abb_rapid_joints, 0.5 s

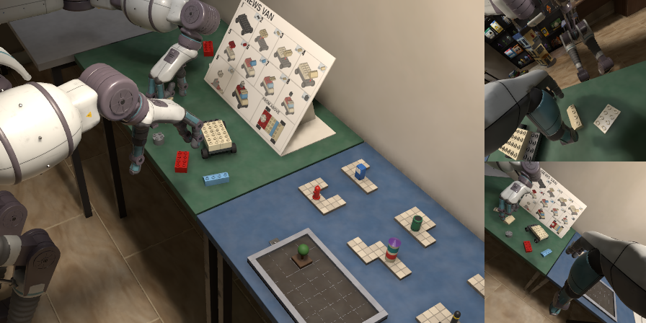R joints 105 140 -57 138 112 -53 4, 342 -531 246, 0 0 -100, 100 0 0, 119, tips 21 -14 152, 30 130 154, 6 130 155. L joints 118 6 -83 84 118 -99 -92, 595 -182 63, 1 2 -100, 99 12 1, 60, tips 21 -3 153, 21 -113 155, 9 -55 93. Torso joints 284. Camera -180 -1359 1103, 49 55 -67, 75 -66 2
T_ROB_R: MoveAbsJ [104.6,139.7,-57.3,138.2,112.0,-52.8,3.9], vmax, fine, tool0;
T_ROB_R: g_MoveTo 119.0;
T_ROB_R: Set_thumb [21.3,-13.6,151.9];
T_ROB_R: Set_index [29.9,129.6,153.6];
T_ROB_R: Set_middle [5.7,130.3,154.5];
T_ROB_L: MoveAbsJ [118.3,6.1,-83.0,83.6,118.2,-98.7,-91.6], vmax, fine, tool0;
T_ROB_L: g_MoveTo 60.2;
T_ROB_L: Set_thumb [21.5,-3.3,153.2];
T_ROB_L: Set_index [21.0,-113.2,154.7];
T_ROB_L: Set_middle [8.8,-54.5,92.7];
Set_torso [284.1];

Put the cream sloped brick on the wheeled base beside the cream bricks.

T_ROB_R: MoveAbsJ [104.5,139.6,-57.4,138.3,111.8,-52.7,4.0], vmax, fine, tool0;
T_ROB_R: Set_thumb [21.2,-13.5,151.9];
T_ROB_R: Set_index [30.0,129.5,153.6];
T_ROB_L: MoveAbsJ [116.9,6.7,-83.6,83.8,117.0,-98.0,-92.7], vmax, fine, tool0;
T_ROB_L: g_MoveTo 53.9;
T_ROB_L: Set_thumb [21.5,-9.3,153.2];
T_ROB_L: Set_index [21.0,-109.2,154.7];
T_ROB_L: Set_middle [8.8,-54.6,92.3];
Set_torso [285.0];
